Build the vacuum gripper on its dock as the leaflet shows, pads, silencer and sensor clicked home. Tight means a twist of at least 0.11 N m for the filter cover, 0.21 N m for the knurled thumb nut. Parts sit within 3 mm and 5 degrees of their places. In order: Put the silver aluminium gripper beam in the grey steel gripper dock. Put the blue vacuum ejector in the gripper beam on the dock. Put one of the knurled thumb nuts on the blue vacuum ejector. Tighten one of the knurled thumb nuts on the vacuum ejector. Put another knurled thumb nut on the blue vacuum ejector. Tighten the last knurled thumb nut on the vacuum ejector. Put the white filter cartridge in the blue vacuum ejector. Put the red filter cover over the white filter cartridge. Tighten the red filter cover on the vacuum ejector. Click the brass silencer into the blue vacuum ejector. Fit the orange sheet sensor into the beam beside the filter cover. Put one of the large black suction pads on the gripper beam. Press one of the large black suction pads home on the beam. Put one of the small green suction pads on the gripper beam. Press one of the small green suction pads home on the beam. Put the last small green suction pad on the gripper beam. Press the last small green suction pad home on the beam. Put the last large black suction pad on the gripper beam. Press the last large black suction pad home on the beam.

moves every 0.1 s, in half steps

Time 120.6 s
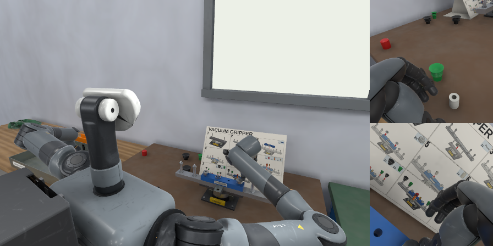C518 R565632451499600500537500593034t516527622i526577624m506577624r487540566e575601339 L373650493531587461421500438037t517480623i526427625m506427624r487460567e357570424

R479502473t499488501 L499498498
R470502484t501489501
R467502493t503491501
R467500508t505495501 L496502499
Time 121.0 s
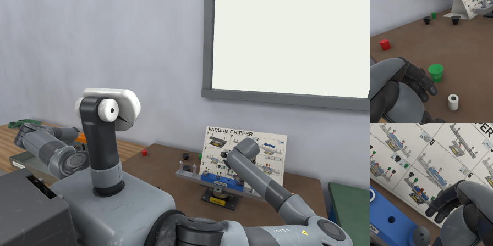C518 R561632446499600500537500593047t511513623i526577624m506577624r487540566e576602337 L374649493531587461421500439037t517480623i526427625m506427624r487460567e357570424

R470500520t506499501
R482500524t505502500
R494500527t504505500
R506502525t502506500
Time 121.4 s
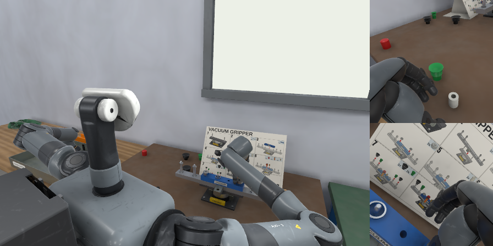C518 R557632451499600499536501593049t518511624i526577624m506577624r487540566e574602343 L373650492531587461421500438037t517480623i526427625m506427624r487460567e357570424

R519500521t500506500 L502498501
R527500513t499506500
R530500503t498505500
R533500492t495505500
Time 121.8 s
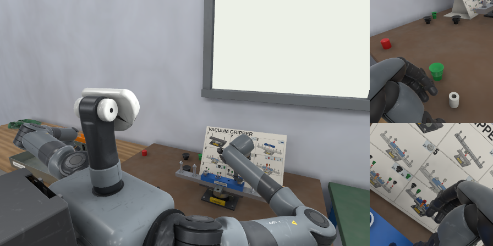C518 R560632455499600500536501593042t522518624i526577624m506577624r487540566e573602345 L373650493531587461421500438037t517480623i526427625m506427624r487460567e357570424

R532502480t494502499 L504498499
R522504470t493498500
R510504465t494494500 L504498499
R496504466t495489501
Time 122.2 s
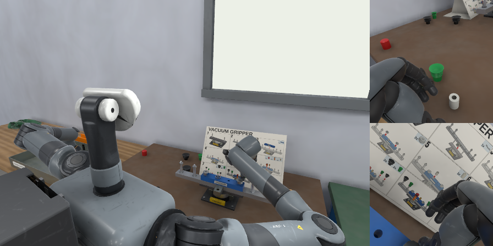C518 R565632451499600500537500593033t517527622i526577624m506577624r487540566e575602340 L373650493531587461421500438037t517480623i526427625m506427624r487460567e357570424

R481504470t497487501 L499500498
R469502482t500487501 L495500497
R467500493t503490501
R466500506e498496513
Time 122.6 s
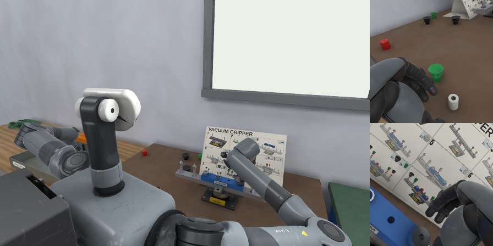C518 R561632446499600500537500593047t511513623i526577624m506577624r487540566e575602337 L374650493531587461421500439037t517480623i526427625m506427624r487460567e357570424

R470502518t506498500 L498500501
R480500525t505502500
R492502528t504505500
R506500525t502506500
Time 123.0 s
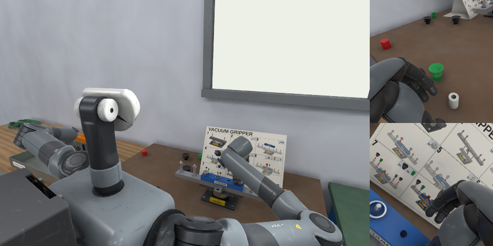C518 R557632451499600499536501593050t518510624i526577624m506577624r487540566e574602342 L373650493531587461421500438037t517480623i526427625m506427624r487460567e357570424

R517500522t501506500 L502500499
R525500513t500506500
R530500503t498506500
R533500492
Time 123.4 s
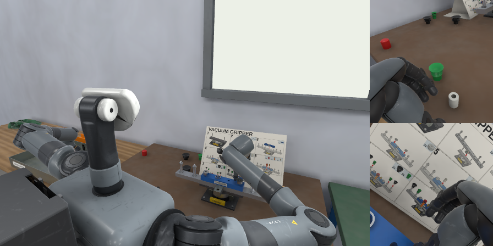C518 R560632454499600499536501593045t522516624i526577624m506577624r487540566e573602345 L373650493531587461421500438037t517480623i526427625m506427624r487460567e357570423

R532502482t494502499 L504498501
R525504472t493498500
R512504465t493494500
R496504466t494490501
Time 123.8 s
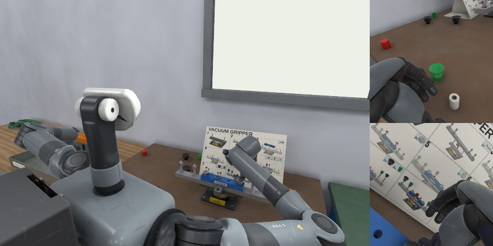C518 R566632450499600500537500593033t516527622i526577624m506577624r487540566e575601340 L374650493531587461421500438037t517480623i526427625m506427624r487460567e357570424

R482504470t497488501
R471502482t500487501 L498500499
R468500491t502490501
R475500499t504494501 L496502499
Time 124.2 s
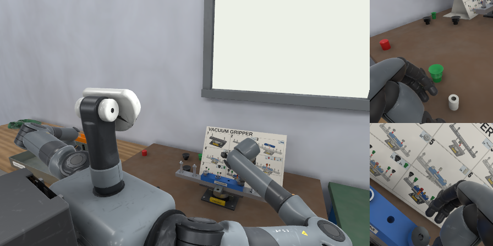C518 R562632446499600500537500593047t511513623i526577624m506577624r487540566e575602337 L374649493531587461421500439037t517480623i526427625m506427624r487460567e357570424

Rt506498501
Rt505501500 L498500499
Rt504503500
R501500498t502504500 L504498499
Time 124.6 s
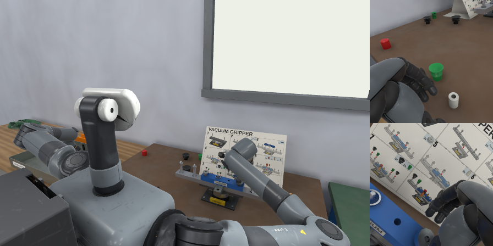C518 R560632446499600500536501593049t517511624i526577624m506577624r487540566e575602337 L373650493531587461421500438037t517480623i526427625m506427624r487460567e357570424

Rt502505500 L502500501
R495500504t501506500
R485500511t501507499
R476500511
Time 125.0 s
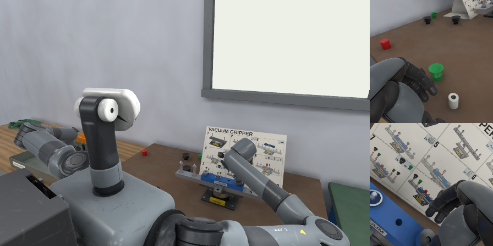C518 R559632447499600500536501593048t517512624i526577624m506577624r487540566e575602338 L373650493531587461421500438037t517480623i526427625m506427624r487460567e357570424

R475500501t501508499
R488500487t501507500
R508498472t499502500
R519498473500480500500t499498500e511484461
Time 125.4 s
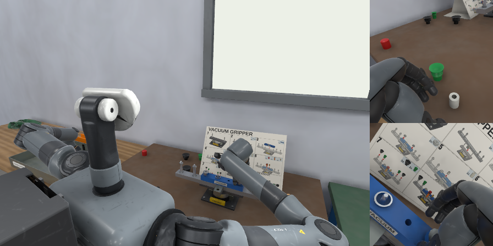C518 R556632445499600500537501593040t518520623i526577624m506577624r487540566e575603337 L373650493531587461421500438037t517480623i526427625m506427624r487460567e357570424

R510500486500442500500t499497500e510482464
R503500497500416500500
R500500500500408500500
R500498500500406500500
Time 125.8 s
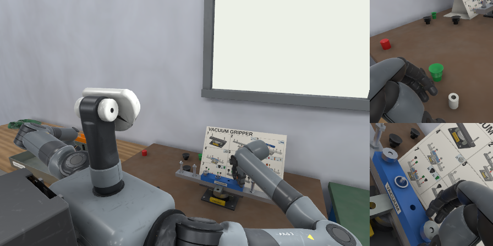C518 R558632442500600499492501600043t517517623i526577624m506577624r487540566e577599332 L373650493531587461421500438037t517480623i526427625m506427624r487460567e357570424

R500498500502406501500
R500500500502406501500
R498500501500406500500
R496498501500406500500
